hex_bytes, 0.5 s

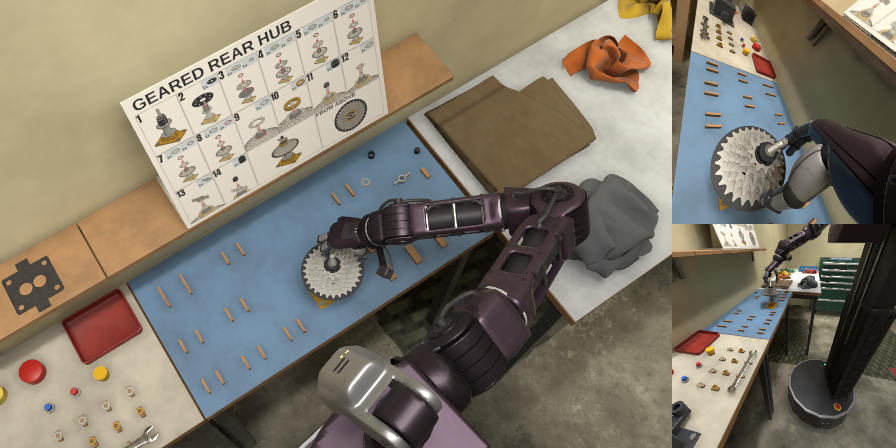R 8 1308 507, 0 100 1, -97 0 24, 54, tips 12 5 105, 20 72 105, 5 72 105, -9 34 55, -18 33 50. Base. Camera 2256, -1 92 40, 100 1 0

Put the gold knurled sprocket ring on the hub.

50644E87F8177FD7C35C98028168008008028007FF8017FD8007FF80B80A8017FF800800800
